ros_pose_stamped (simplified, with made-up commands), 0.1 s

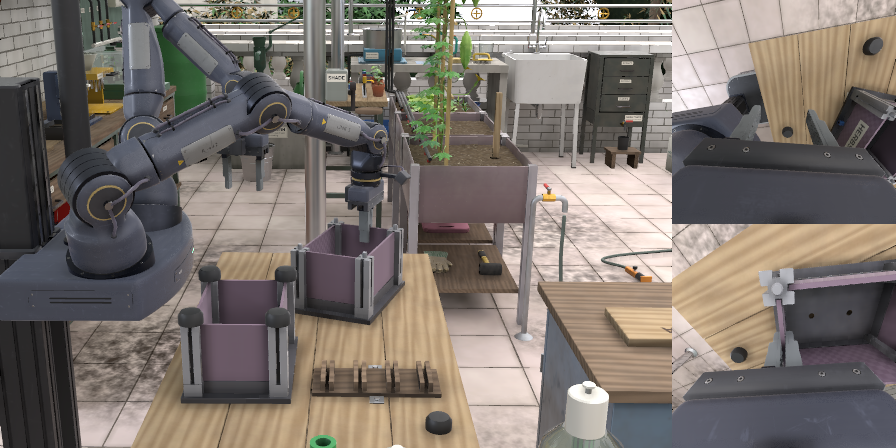R 551 145 112, 0 0 -100, -36 -93 0, 4. L 272 241 206, 0 0 -100, 97 -26 0, 66. Base. Camera 486 -1600 673, 0 96 -29, 100 0 0
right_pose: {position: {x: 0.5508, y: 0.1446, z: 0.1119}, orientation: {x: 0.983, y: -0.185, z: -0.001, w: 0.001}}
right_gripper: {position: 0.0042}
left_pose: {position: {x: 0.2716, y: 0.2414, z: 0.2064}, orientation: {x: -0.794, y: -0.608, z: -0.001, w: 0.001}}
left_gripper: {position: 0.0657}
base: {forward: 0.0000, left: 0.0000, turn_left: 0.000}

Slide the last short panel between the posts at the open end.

right_pose: {position: {x: 0.5512, y: 0.1444, z: 0.1087}, orientation: {x: 0.983, y: -0.185, z: -0.001, w: 0.001}}
right_gripper: {position: 0.0004}
left_pose: {position: {x: 0.2716, y: 0.2413, z: 0.2064}, orientation: {x: -0.794, y: -0.608, z: -0.001, w: 0.002}}
base: {forward: 0.0001, left: -0.0001, turn_left: 0.000}
